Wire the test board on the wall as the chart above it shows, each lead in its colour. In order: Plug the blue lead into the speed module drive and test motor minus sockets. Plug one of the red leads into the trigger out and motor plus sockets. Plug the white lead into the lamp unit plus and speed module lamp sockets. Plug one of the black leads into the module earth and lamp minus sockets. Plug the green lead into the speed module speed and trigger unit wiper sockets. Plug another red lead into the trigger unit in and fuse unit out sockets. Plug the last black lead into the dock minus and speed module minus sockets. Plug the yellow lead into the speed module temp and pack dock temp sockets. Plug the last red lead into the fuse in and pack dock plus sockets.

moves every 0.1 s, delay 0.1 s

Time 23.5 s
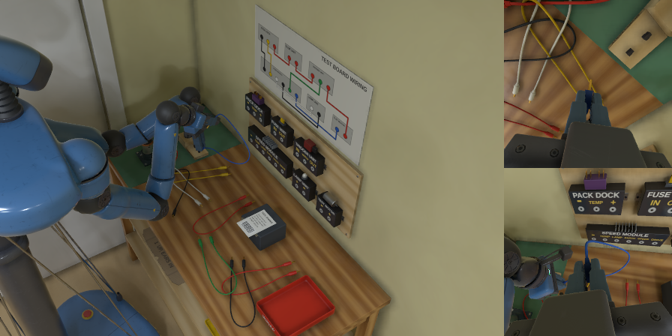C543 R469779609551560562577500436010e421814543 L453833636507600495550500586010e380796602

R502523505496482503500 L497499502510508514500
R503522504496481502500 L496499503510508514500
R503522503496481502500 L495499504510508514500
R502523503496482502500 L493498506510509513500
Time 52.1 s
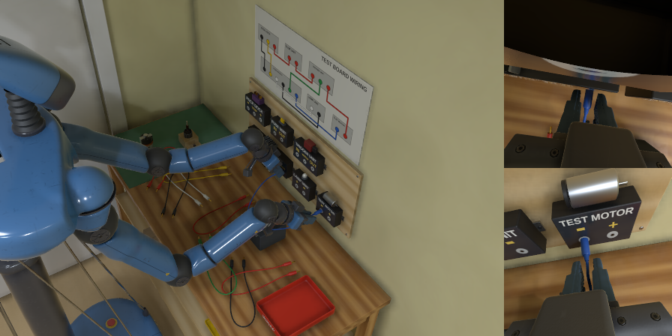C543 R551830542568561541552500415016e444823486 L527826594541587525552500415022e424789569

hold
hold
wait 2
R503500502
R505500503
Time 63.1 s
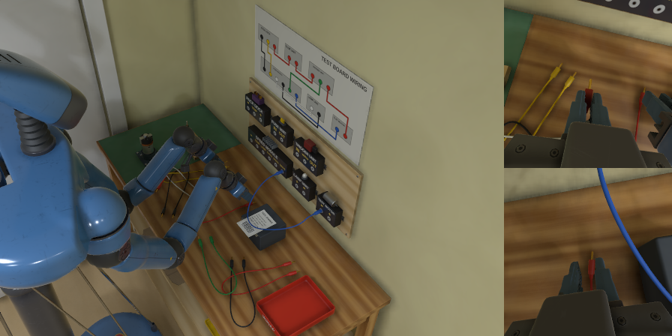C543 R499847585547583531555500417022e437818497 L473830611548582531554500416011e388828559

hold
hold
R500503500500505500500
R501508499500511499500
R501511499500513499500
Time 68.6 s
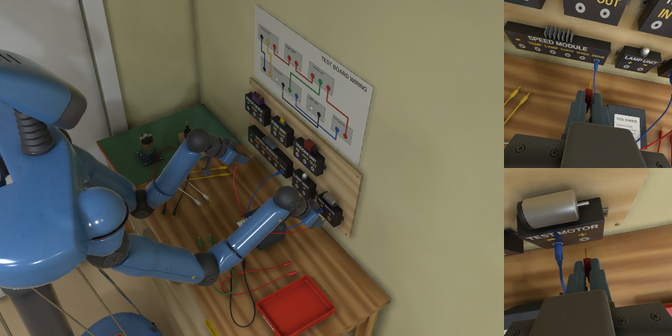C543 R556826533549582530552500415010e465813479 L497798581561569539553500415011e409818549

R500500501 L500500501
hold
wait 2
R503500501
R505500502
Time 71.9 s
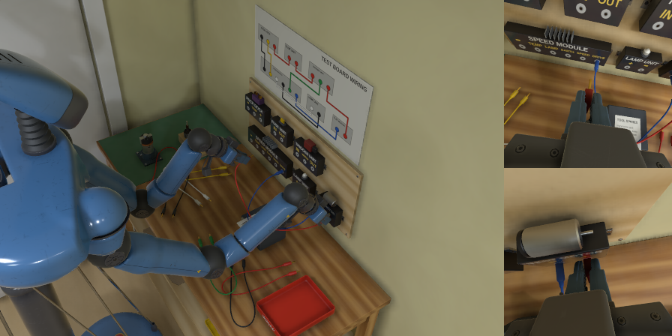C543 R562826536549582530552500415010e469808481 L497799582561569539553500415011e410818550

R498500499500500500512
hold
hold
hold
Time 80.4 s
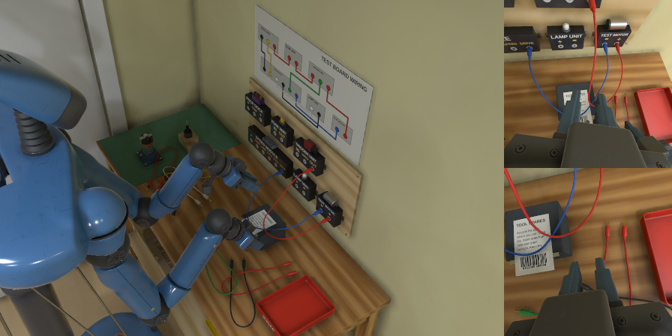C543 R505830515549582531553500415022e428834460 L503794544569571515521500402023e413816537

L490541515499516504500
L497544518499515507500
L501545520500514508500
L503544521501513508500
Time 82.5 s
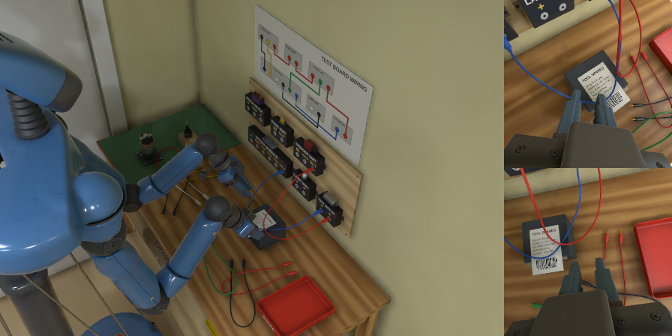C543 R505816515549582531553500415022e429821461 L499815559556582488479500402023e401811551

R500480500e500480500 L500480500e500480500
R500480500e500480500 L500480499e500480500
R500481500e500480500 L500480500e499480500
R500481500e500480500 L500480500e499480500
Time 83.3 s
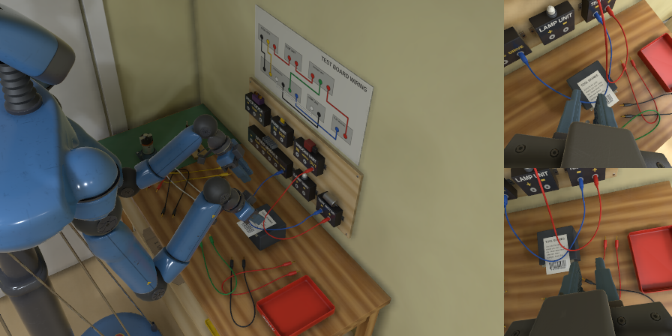C543 R505799515549582531553500415022e429803461 L499798559556582488479500402023e401793551

R500494500
L500499500
hold
hold
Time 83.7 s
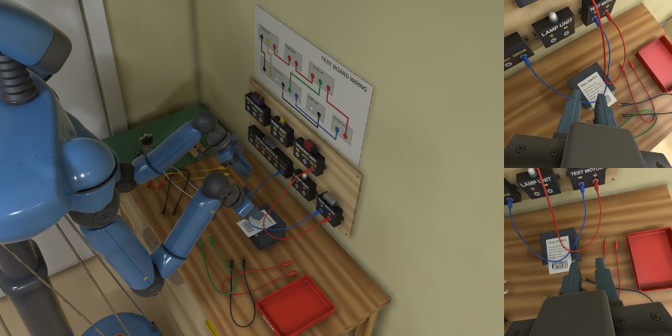C543 R505795515549582531553500415022e428798460 L499794559556582488479500402023e400788550

hold
hold
R499499499 B500506500
B500518500
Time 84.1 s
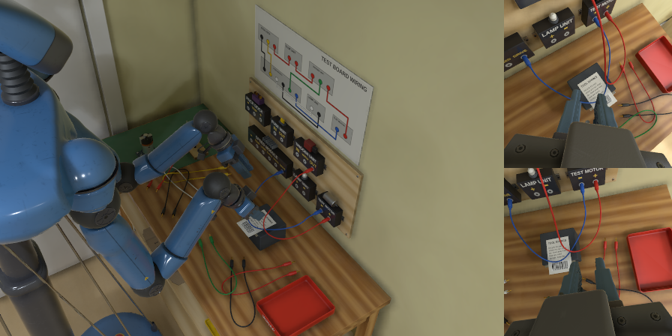C543 R505795516549582531553500415022e428798460 L499794559556582488479500402023e400788550

B500533499
B501544499
B501549499
B500547500
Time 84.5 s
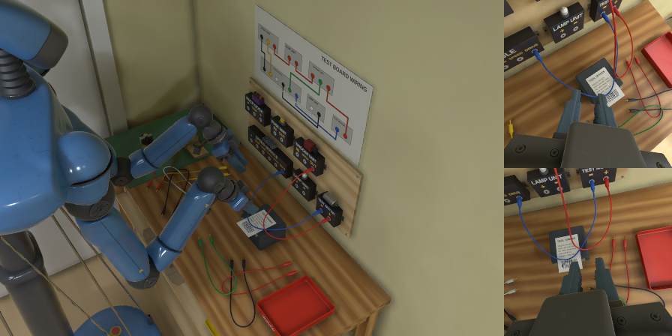C543 R500795524549582531552501415022e422798471 L494794568556582488479500402023e394788561

B500540500
B500527499
L503499493 B500511499
hold
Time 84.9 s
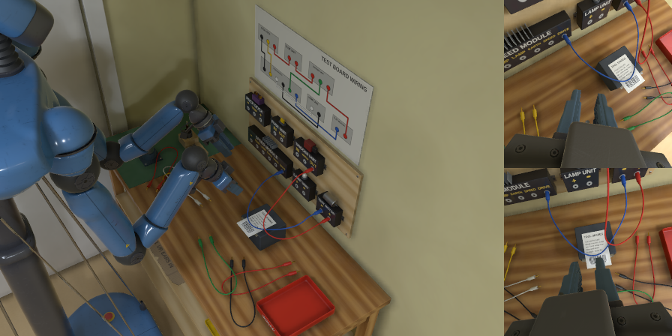C543 R489794542549582530552500415022e413798486 L483794585557581487479499402023e385788576

hold
hold
hold
R498499504499500500500
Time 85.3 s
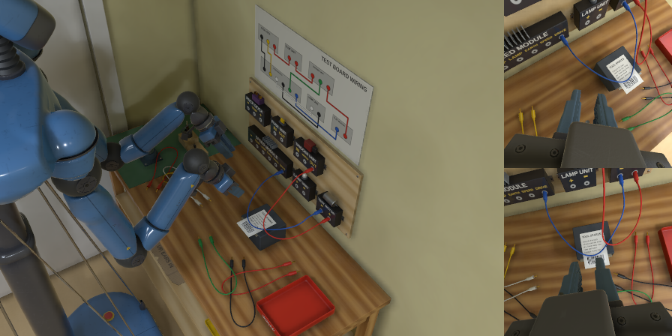C543 R491795540549582531552501415022e413798486 L485794583556582488479500402023e385788576

hold
hold
hold
hold
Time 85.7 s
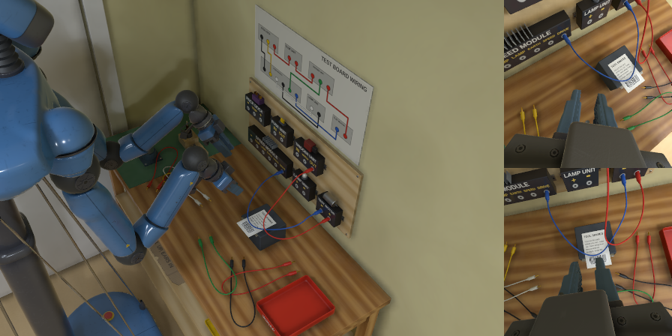C543 R490795542549582530552500415022e413798486 L483794585556582488479500402023e385788576

R496506504500504501500 L490505504500502499478
R491512511499509502500 L479511511500504498500
R486517516498513502500 L468517516499506497500
R484521519498516503500 L462520519499508497500
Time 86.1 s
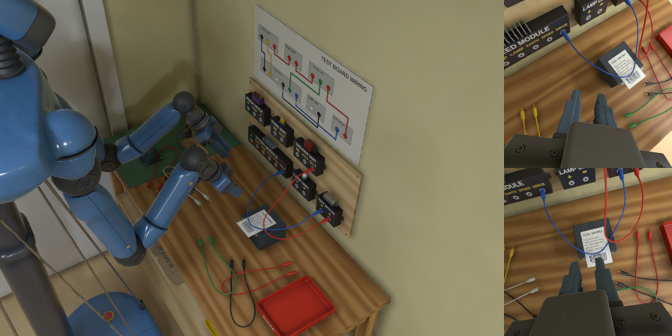C543 R489798543549583526547500412022e412798487 L480796586557581486476500403023e380791577

R483524520499517503500 L460521519499508497500
R484523519499517503500 L461521518499508496500
R484523518499517504500 L461522518499508496500
R484523519500517505500 L461522518499508497500
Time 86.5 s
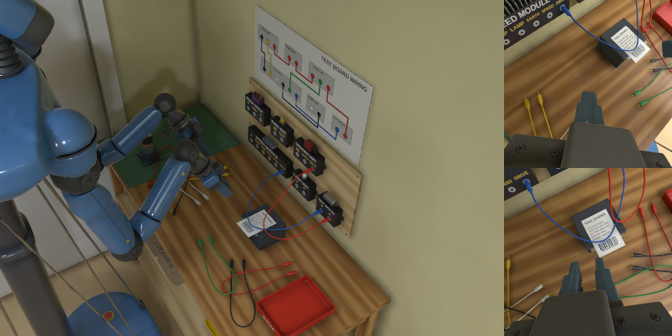C543 R481807552550586512523500403022e410798491 L463805595559577478465500407000e364797577

R483522520500517505500 L460522519498508497500
R482520520500517505500 L460523519498508497500
R482518520501517505500 L460523519499508497500
R483516519501516506500 L460522519499508498500
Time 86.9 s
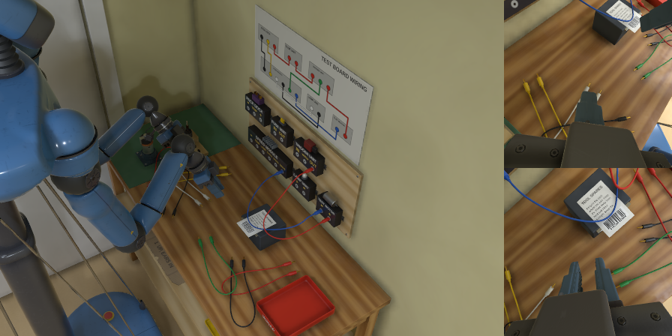C543 R475816559546589500500500400022e410796498 L447814603560574469455500411000e352799575

R483514518501516507500 L460522518498508498500
R483512519502516507500 L462524517499508498500
R483510519502516508500 L467529515500507499500
R483508519503515508500 L473534513501506501500
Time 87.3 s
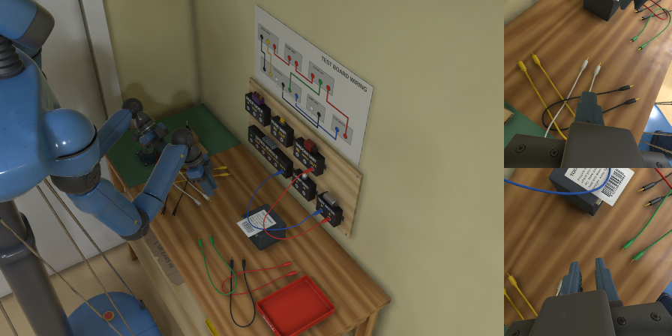C543 R467824569536593490472500404022e412793506 L428825612559570459443500418000e346800573

R483506519504515508500 L481538509502504503500
R483506519504515508500 L488540506503502505500
R483506519505515508500 L494536503504501505500
R483506520505515508500 L498530501504500505500
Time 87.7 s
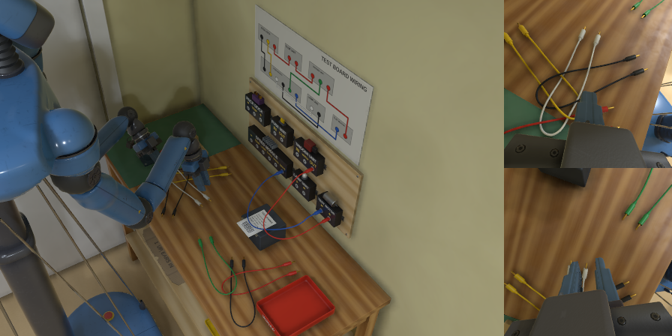C543 R460827577523596488453500412022e415789514 L419839616554572457438500422000e345800574

R483509520504515506500 L500518500
R484512519503515503500 L500506500
R488519515499513498500
R493525510494509493500
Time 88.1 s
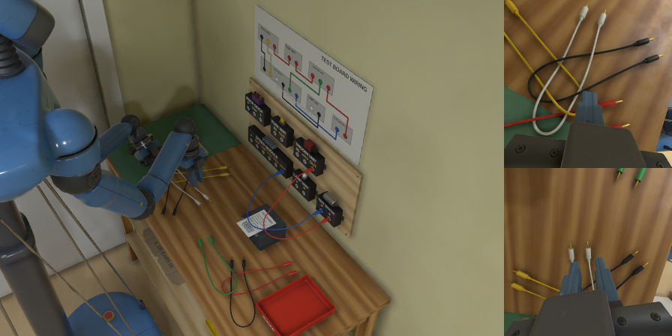C543 R452831586511599490432500427022e416786520 L419850617550576460438500422000e346800574

R498527504490505490500
R501526499488502489500
R502520497490500490500
R502514497493499493500
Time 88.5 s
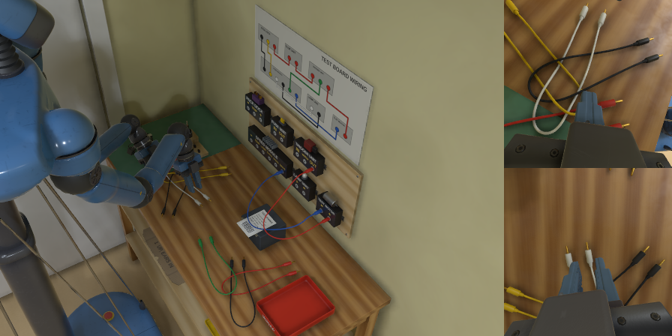C543 R451843589522594475425500434022e414781528 L418850617550577460438500422000e346800573

R501507498496499496500
R500502499
hold
R500500500
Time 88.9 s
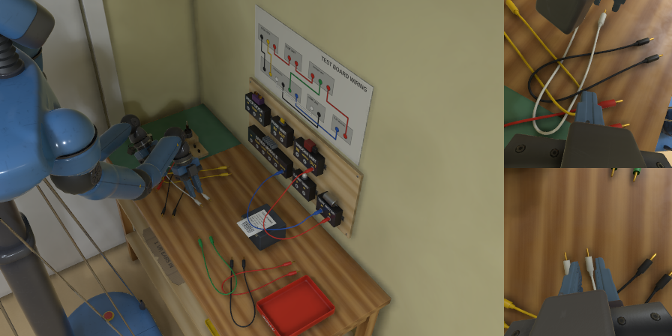C543 R451847588529590468426500433022e413778531 L419850617550577460438500422000e346800573

hold
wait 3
R499500501 L499500501
hold
hold
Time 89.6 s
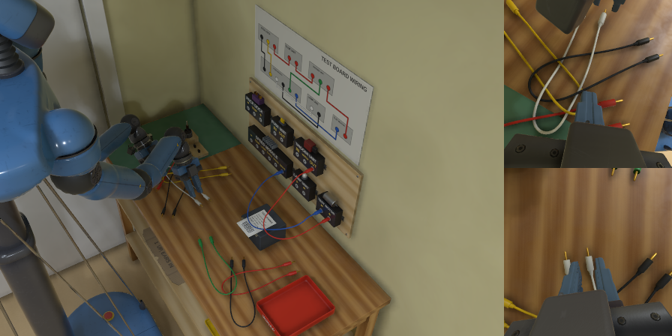C543 R451847588529590468426500433022e413778532 L418850617550577460438500422000e346800574

hold
R500508499 L500506499
R500516499500501500500 L500512499
R500519500 L500513500
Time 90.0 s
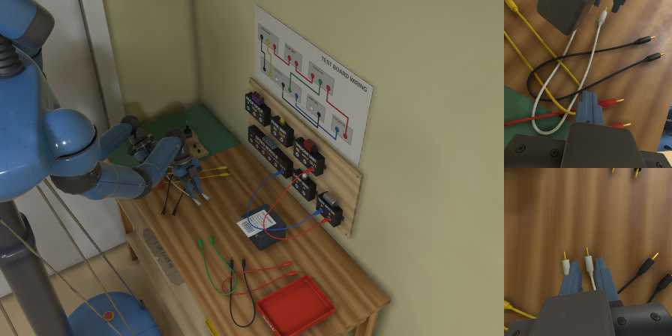C543 R451850588528590468425500433022e413777532 L418852617550577460438500422000e346800574

R500518500501500501500 L500511500
R500515500 L500507500
R500511500 L500503500
R500505500
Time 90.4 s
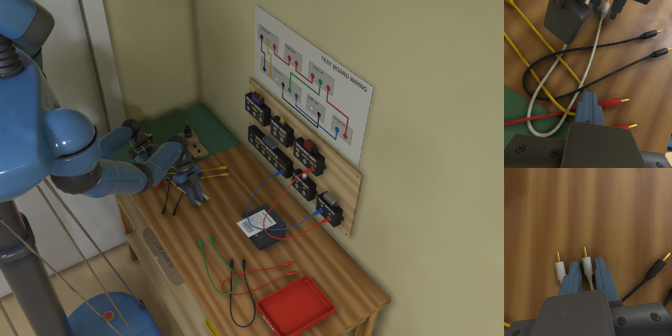C543 R451857588528591468425500434022e414775535 L418856617551576460438500422000e346800574

hold
hold
R501500501500500500478
hold
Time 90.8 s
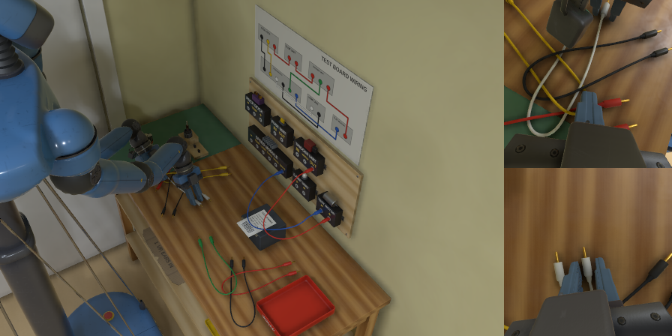C543 R451858588528591469425500434022e414774535 L418856617551576460438500422000e346800574

hold
R500500500
hold
hold
R500495501502500501500
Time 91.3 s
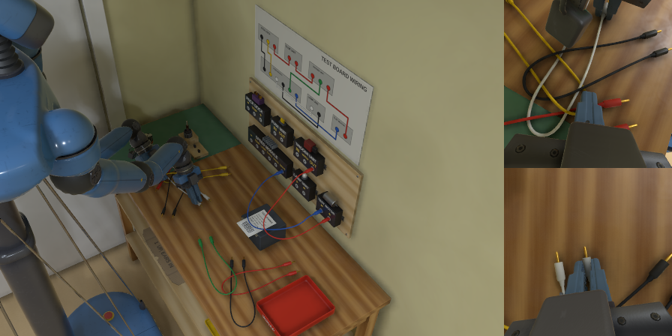C543 R451858588528591469425500434010e414774536 L418856617551576460438500422000e346800574

R499484502505500504500
R498473502508500508500
R498464502511500511500
R499458502511498511500
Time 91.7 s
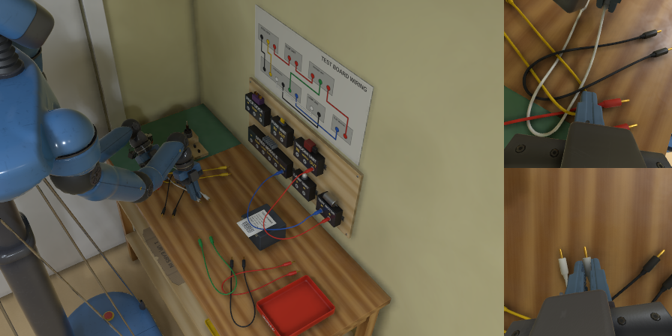C543 R451851589522594476425501434010e414780528 L418856617551576460438500422000e346800574

R500455502509495510500
R502460500504492505500
R504470497498488499500
R506479497494486494500
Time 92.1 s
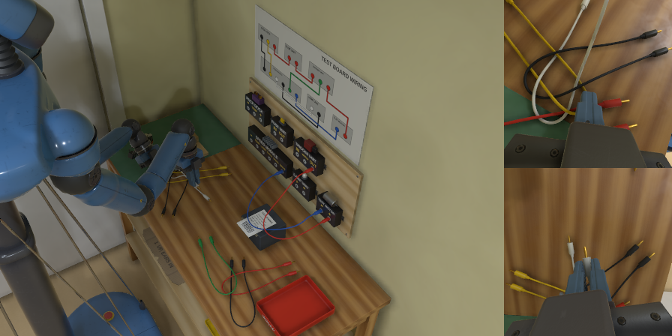C543 R451833589511599490430500429010e415785521 L418856617551576460438500422000e346800574

R507484497493486491500
R508486496493486489500
R508487496494485489500
R508487497494486489500
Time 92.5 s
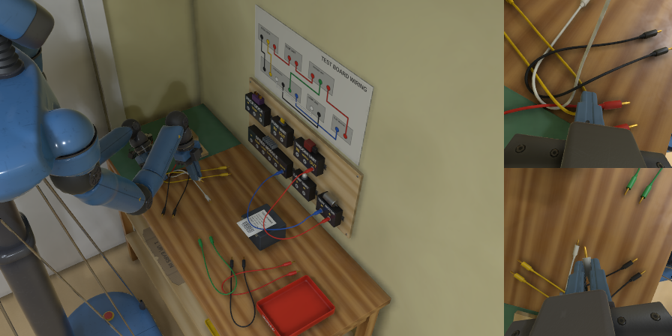C543 R453826588523596485445500417010e413785522 L418856617551576460438500422000e346800574

R508486497495486489500
R508483497495486488500
R510478496496487487500
R512470495496488487500
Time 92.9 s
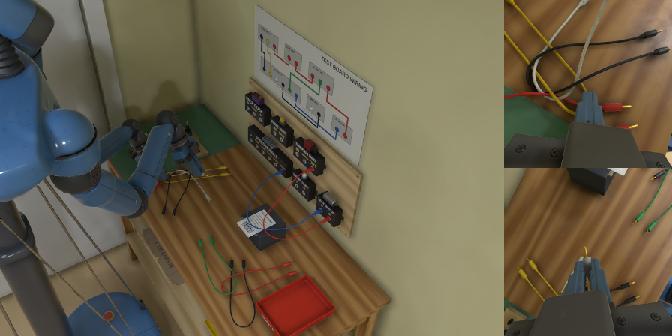C543 R457818586545588484467500406010e410786520 L418856617550576460438500422000e346800574

R514461493497489486500
R514454492497490487500
R515449492498492488500
R515448491498495489500
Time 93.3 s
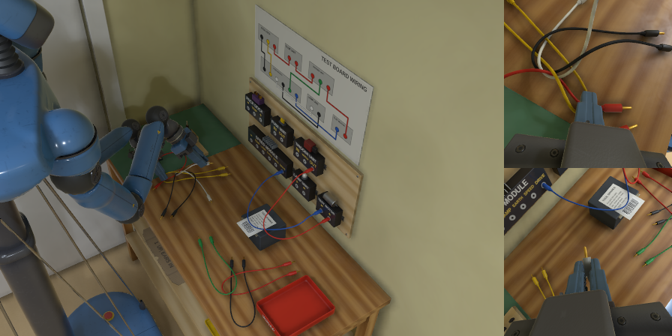C543 R462802583563577490484500401010e407788518 L418856617551576460438500422000e346800574

R515447491499496489500
R515447492499497490500
R515447491499497490500
R515447491499497490500
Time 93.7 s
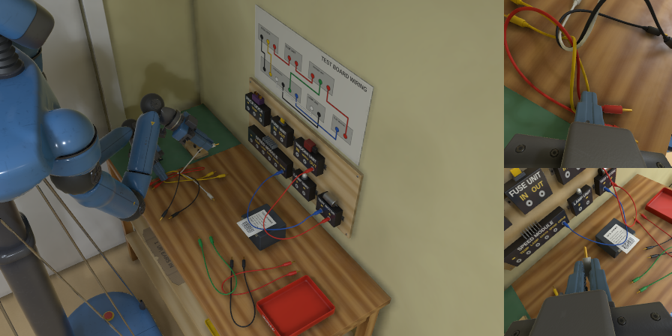C543 R468781579574567494491501400010e408787520 L418856617551576460438500422000e346800574

R515447491499497490500
R515447491500497490500
R514446491500496490500
R514446492500496490500
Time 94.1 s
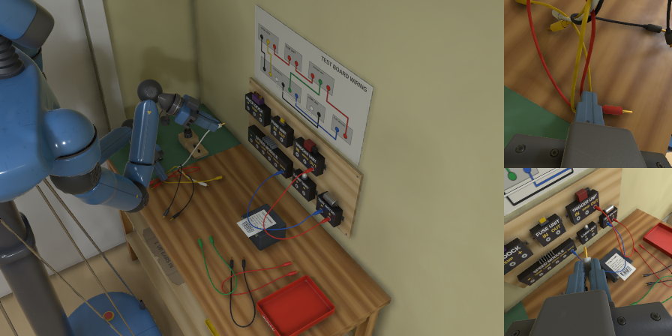C543 R475755575584554497496500400010e411783525 L418856617551576460438500422000e346800574

R514446492500497490500 L500500499
R514451491500497490500 L500491499499500499500
R513458491500497491500 L500475499498500498500
R510473493500498493500 L501461499497499496500
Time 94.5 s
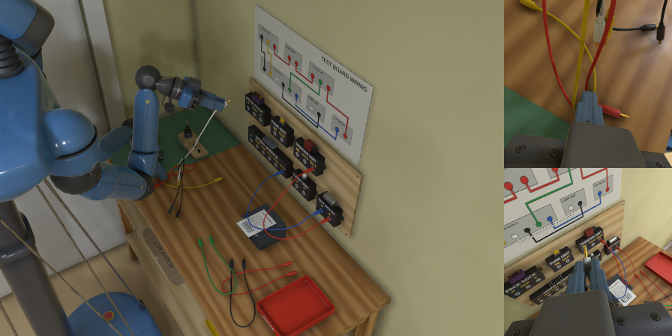C543 R481732571591541502502500400010e415777532 L418854617551576459438500422000e346800574

R505495496500499496500 L502454498497498495500
R501510499500499498500 L505456498497495496500
R500515500 L509465498498489498500
R500514500 L512477497500485500500
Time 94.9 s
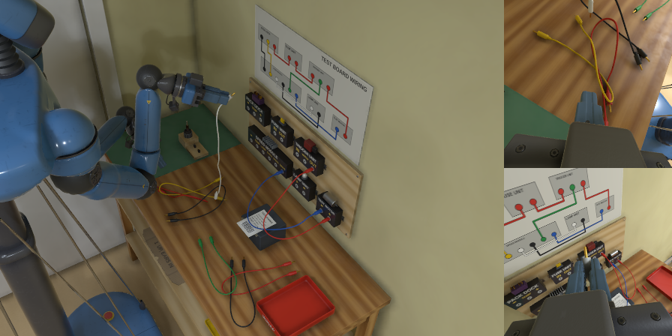C543 R484727569594535504504500400010e416778531 L419838617556572458440501420000e345800573

R500511500 L513490496501483502500
R500508500 L513498497501481503500
L512501497501481504500
L511501497501482504500
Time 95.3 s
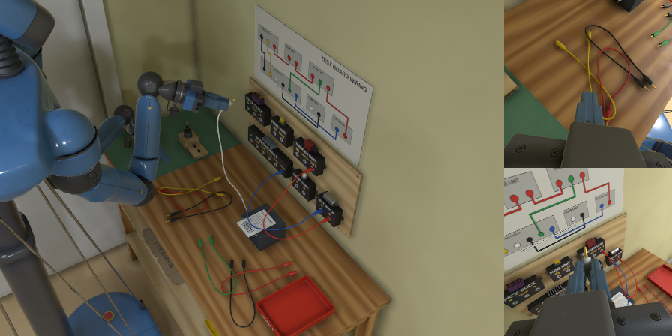C543 R484732569594534504505500400010e415781527 L424830615563573472460500408000e341800566

L511501498501482503500
L511502497501482503500
L511502497500482504500
L511501497500481504500
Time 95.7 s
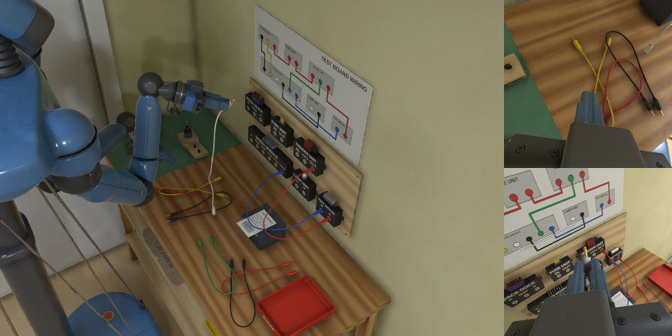C543 R484733569594535504505500400010e415781527 L430831614563577494490500400000e337800562

L511501497500481504500
L510502496499482504500
L510501496499482504500
L510501497499481504500
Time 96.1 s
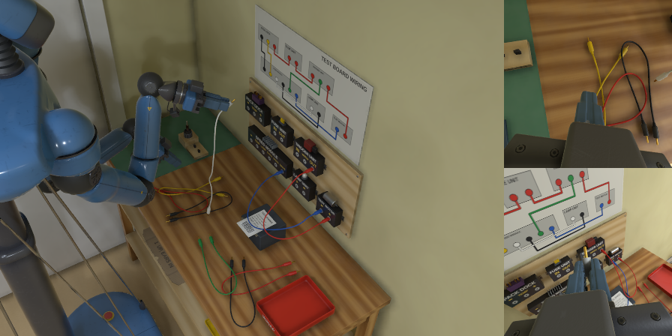C543 R484733569594535504505500400010e415781527 L434832613559581509515500401000e336800563

L510502496498481504500
L510502496498482503500
L510501496498482503500
L509502495497482504500
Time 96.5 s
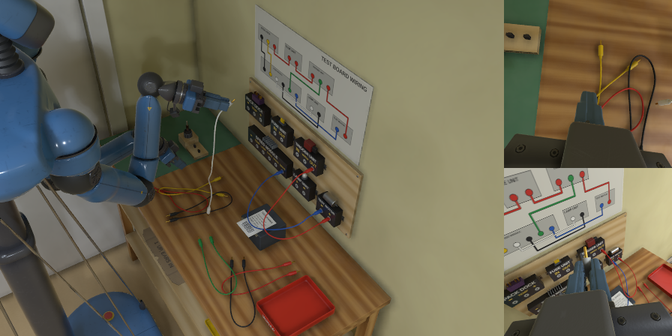C543 R484733569594535504505500400010e415781527 L439833611549584523542500409000e339800566

L510501495497481503500
L509501495497481503500
L508502495496482504500
L507502495495483505500
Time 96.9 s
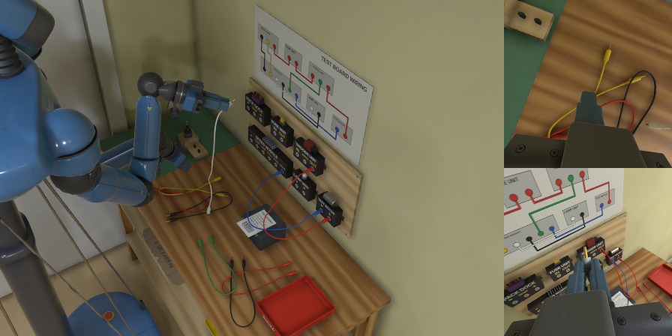C543 R484733569594535504505500400010e415781527 L443833609537587532566500425000e348800568

L507501495493484505500
L505500495494487504500
L502500497497493502500
hold
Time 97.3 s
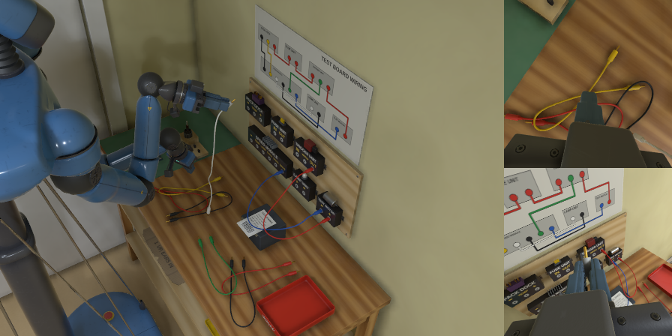C543 R484733569594535504505500400010e415781527 L446834606521592532584500445000e358799570

hold
hold
hold
L501501498495495503500
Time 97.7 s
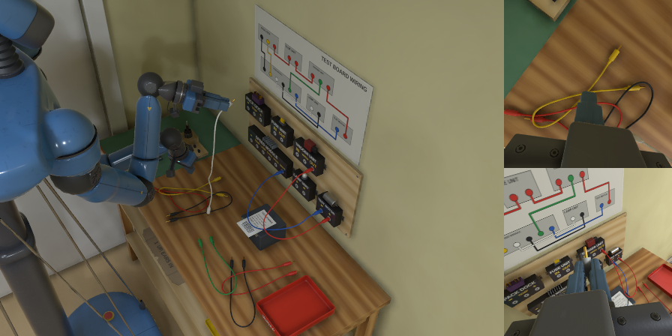C543 R484733569594535504505500400010e415781527 L446834606520593532585500447000e359798570

R500500499 L503501496490489505500
L503501495487487506500
L501501495486488506500
L501500495486488505500
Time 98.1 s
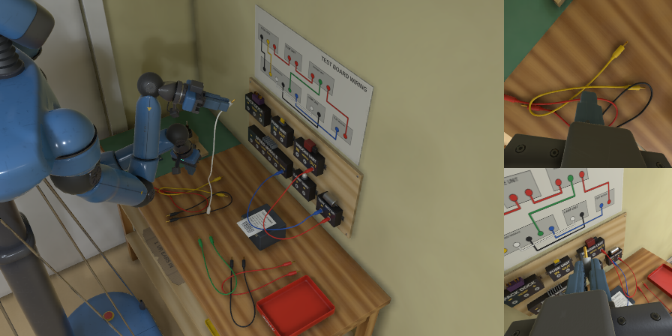C543 R484733569594535504505500400010e415781527 L447834605512596524590500456000e366797573

L501500495486488505500
L501500495486489504500
L502500495485489503500
L502500495485489503500
